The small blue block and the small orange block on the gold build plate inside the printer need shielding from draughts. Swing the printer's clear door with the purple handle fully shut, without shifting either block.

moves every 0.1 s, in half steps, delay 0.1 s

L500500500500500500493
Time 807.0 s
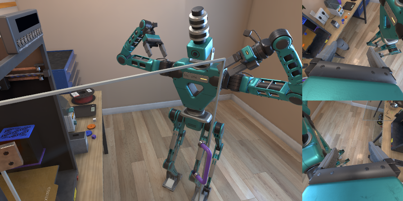C529 R509577519532563430418481446094e452599585 L575573445433566535571542557094e657594435

L498506487502496501500
L493514465504488501485
L487522441507480501500
L481528423509474502485
L480532412512470505500
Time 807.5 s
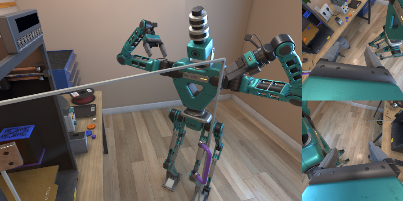C529 R509577519532563430418481446094e452599585 L573577433428563528562540568068e659597435

L478534405513466506483
L477536404513466506500
L477536404513468506484
L477536401515468507500e495510496
L475534403516468509487
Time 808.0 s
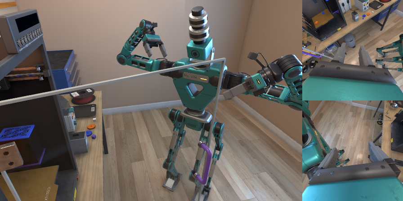C529 R509577519532563430418481446094e452599585 L567587406418556513536532588038e658601434

L475532403515468510500
L472534403515468510500
L472536403517468511500
L472536403517470514500
L471534402517470514500
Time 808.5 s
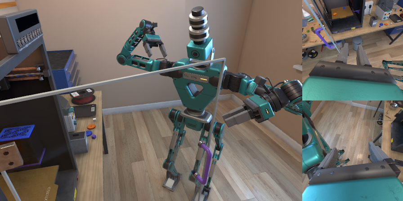C529 R509577519532563430418481446094e452599584 L559597380411546496506519598029e652605430

L469532400517470514500
L469530407515474516500
L472528416515476516500
L478522431512480513500
L480516449509486511500
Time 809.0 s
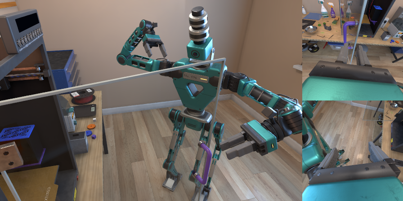C529 R509577519532563430418481446094e452599584 L552605356409537482481503598029e639609425

L486508470505490507500
L495502488
hold
L500498500500500500500
hold
hold
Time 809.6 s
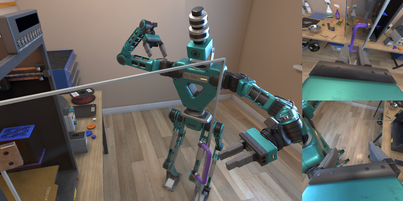C529 R509577519532563430418481446094e452599584 L551606352409534478477500597029e636609424

L491502498
L478508492
L465514486
L458518485
L456518486
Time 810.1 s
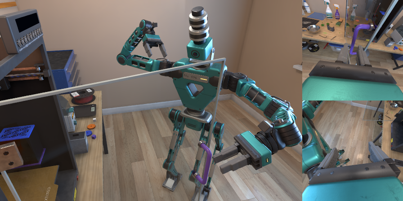C529 R509577519532563430418481446094e452599584 L544609349409534479477500597029e629610423

L459516489500500500496
L468512491
L477508493
L487504497
hold
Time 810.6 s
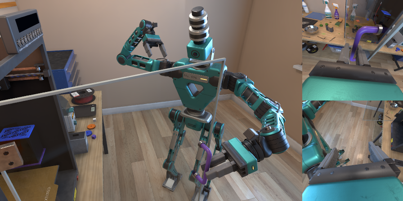C529 R509577519532563430418481446094e452599584 L536612347408534479478500597025e621609422

hold
L500500500500500500475
hold
hold
hold
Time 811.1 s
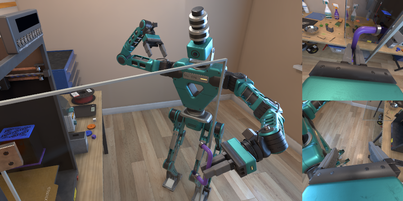C529 R509577519532563430418481446094e452599584 L536612347409534479478501597012e620609422

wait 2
L493500515
L484500534e534502500
L474500552502504501500
L468500562
L459500570502506501500
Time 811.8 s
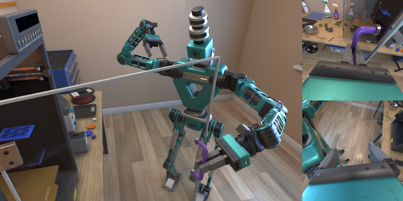C529 R509577519532563430418481446094e452599585 L532612355409534478477501597012e628610423

L451500579502506501500
L441500584502506501500
L437500583502506501500
L432500579503506500500
L428500578503506500500
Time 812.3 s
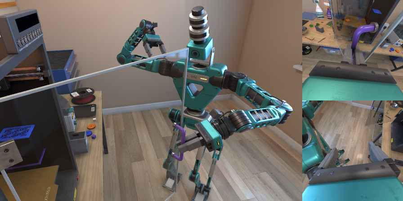C529 R509577519532563430418481446094e452599585 L519612374408534480479501598012e631609423

L425500573502506501500
L420500569502506501500
L420500563502506501500e446480499
L417500560502506501500e441476502
L412500557502506501500
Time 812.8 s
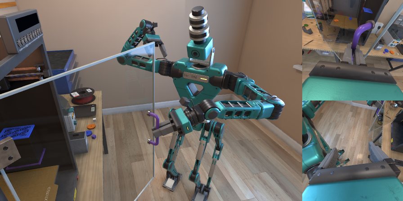C529 R509577519532563430418481446094e452599585 L496612395408535484483501599012e615601423

L412500551502506501500
L411500545
L414500539502506501500
L420500532
L431500525
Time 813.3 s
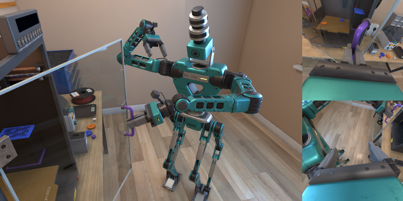C529 R509577519532563430418481446094e452599585 L474612407407535486486500599012e597599426

L443500520502504501500
L453500515
L467500511
L478500507
L489500504
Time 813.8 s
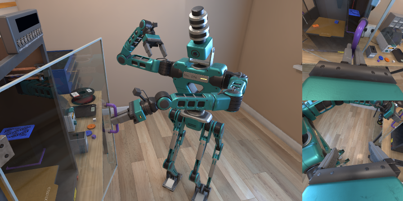C529 R509577519532563430418481446094e452599585 L459612412407535488487500599012e582600432

hold
hold
L502500501502502501514
hold
hold
hold
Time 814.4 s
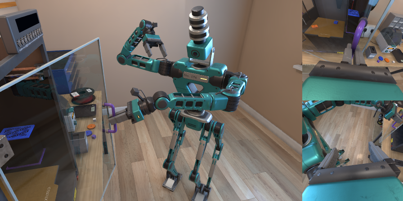C529 R509577519532563430418481446094e452599585 L458612412407535488487500599019e581601432

L500500500500502500500
hold
hold
hold
R491506479501508498494 L516494503500500500518
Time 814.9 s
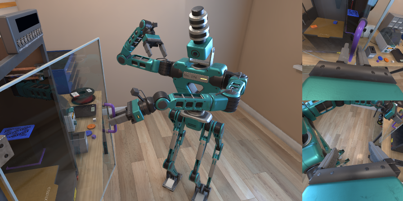C529 R509577519532563430418481446094e452599585 L458612412407535489488500599026e581601432

R484512454504518498484 L536488504
R476518432506526500500 L557480504
R469522419506532500481 L570474507
R465526412504534498500 L580470511
R461526407503536497486 L586468510e588468483
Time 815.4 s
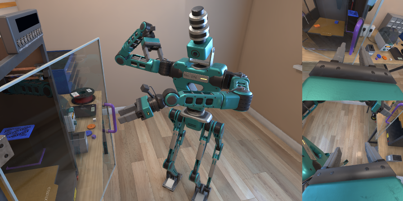C529 R504581505520566427410484460069e450596576 L469608413407534489488500599044e593597427

R463524405500538497500 L589468510e591472489
R463524405500540497486 L590466511
R463524405500540497500 L590466511
R463526405497538497487 L589468513
R461526407494538498500e506490437 L589468513
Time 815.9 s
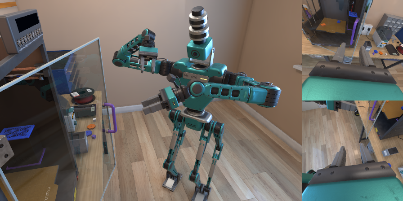C529 R494588480496567426401488494044e448593558 L493599416407534489488500599044e617591424

R461524407494538498494e509490437 L587468512
R461522407494538498500 L584466509
R461522407491538498500 L577472508
R463524408490538499500 L563476509
R463524408490538499500 L546482508
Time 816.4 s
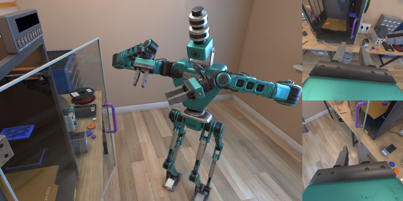C529 R482596451470563429406491532029e452592536 L518590419407534489488500599044e642591428

R461522407488536498500 L524490502
R463524408486536498500
R465522415486534501500 L500500500
R469518426486528501500
R476514442489522501500
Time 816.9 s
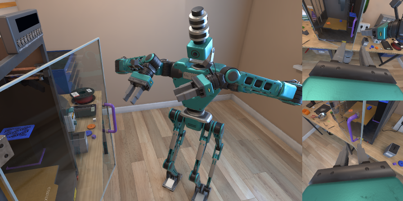C529 R473602427448556436421497562029e460594517 L523588420407535489488500599044e644592429

R483510459492516501500
R491504477
R498500493498502499500
hold
hold
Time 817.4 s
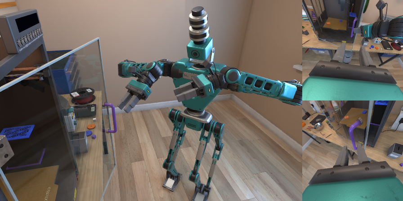C529 R470604420442553439428500569029e463595513 L523588420407535489488500599044e644592429

R491508489
R481518479
R477526472
R475526468e506506490
R473524469
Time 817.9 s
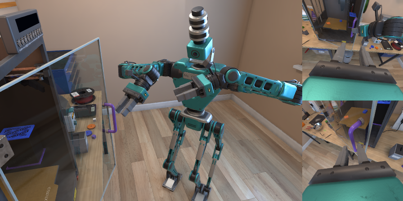C529 R466608415442554439428500569029e464597511 L523588420407535489488500599044e644592429

R477520475499500502496
R482518482
R488512487
hold
hold
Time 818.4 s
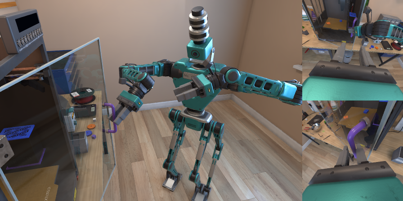C529 R461612410441553439428500569025e465598510 L523588420407535489488500599044e644591429

R500500500500500500475
hold
hold
hold
hold
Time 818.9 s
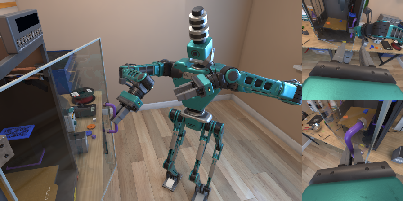C529 R461612410441553439428500569013e465599510 L523588420407534489488500599044e644592429

hold
R484500497500494500500
R466500500500490500500
R448500503500488500500
R441500502500484500500
R428500501500480500500
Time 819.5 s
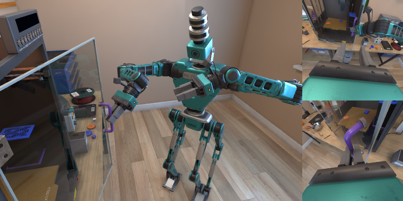C529 R453612412446553435423500564012e459600517 L523588420407534489488500599044e644592429

R418500498500478500500
R413500494500478500500
R416500491502476501500
R425500489502478501500
R436500485500482503500
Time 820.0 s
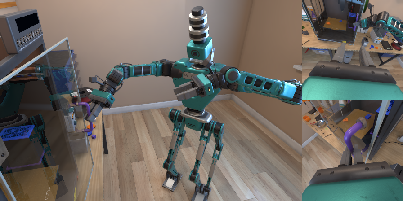C529 R430612413460553425412501547012e455603524 L523588420407535489488500599044e644592429

R449500486500486503500
R462500486499488502500
R475500486499490502500
R486500488
R495500490499496502500
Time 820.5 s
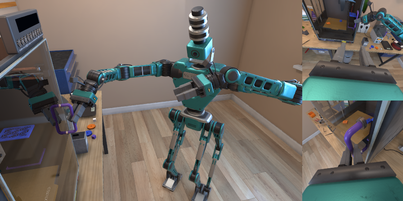C529 R418612412469553421407501537012e456604522 L523588420407534489488500599044e644592429

L498502496500500500500
hold
hold
R495500493500500503510
R498500496500500503514
hold
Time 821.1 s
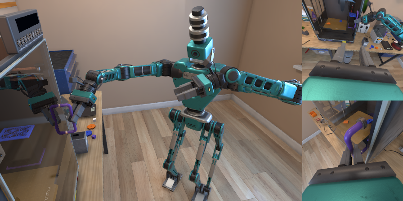C529 R418612412470553421407501536012e456604523 L523588420407534489488500599044e644591429

hold
R500500500500500500500
R500496503500500500518
R504490517
R510478535
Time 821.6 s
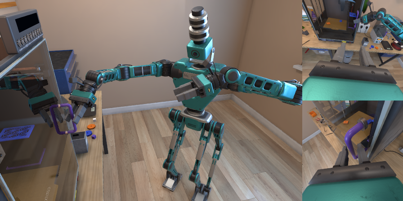C529 R419612411470553421407500536039e455603523 L523588420407534489488500599044e644592429

R513464556
R525456563
R527454567
R527454567
R523462559
